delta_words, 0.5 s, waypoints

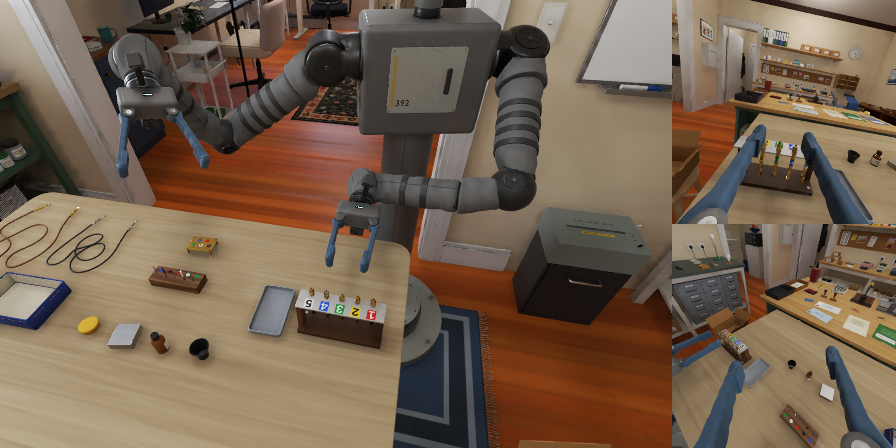R -320 356 557, 36 49 -79, -83 -22 -51, 124. L 16 546 485, -21 3 -98, -98 -2 21, 55. Camera 692, -1 68 74, 100 1 0

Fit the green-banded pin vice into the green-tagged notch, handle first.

R right 0 tipaway 0 L right 2 up 14 away 8 tipaway 3 tipright 1 open 15
